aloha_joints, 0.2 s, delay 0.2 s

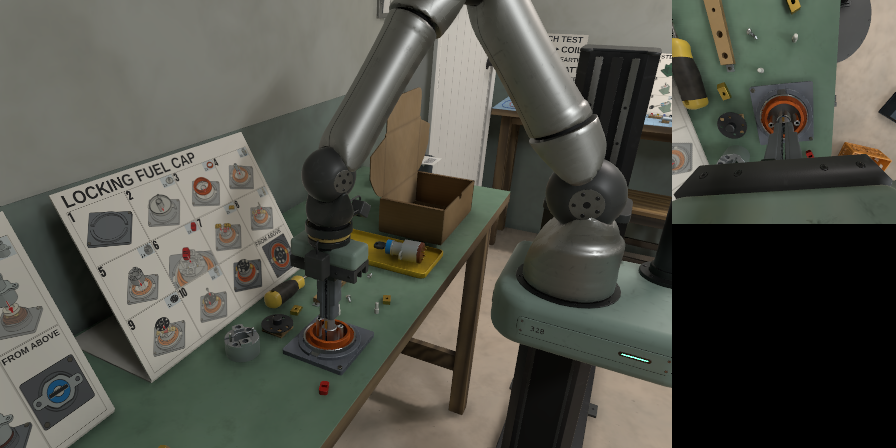R joints 82 28 37 124 -28 37 -25, 302 -315 867, 0 1 -100, 1 100 1, 3. Torso joints 487. Base. Camera 915 37 1327, -80 -44 -40, -49 87 1
[1.433, 0.486, 0.649, 2.165, -0.483, 0.639, -0.436, 0.03, 0.487, 0.000, 0.000, 0.000]

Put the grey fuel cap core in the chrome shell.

[1.418, 0.502, 0.631, 2.168, -0.500, 0.620, -0.422, 0.00, 0.487, 0.000, 0.000, 0.000]
